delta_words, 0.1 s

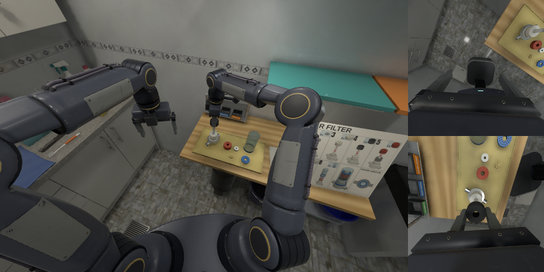R 53 507 528, 0 100 0, -14 0 -99, 43. L -169 406 363, 0 100 0, 99 0 12, 110. Base. Camera 679, 0 76 65, 100 0 0

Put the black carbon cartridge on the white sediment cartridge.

R down 17 tipaway 0 close 10 L right 0 B500500500
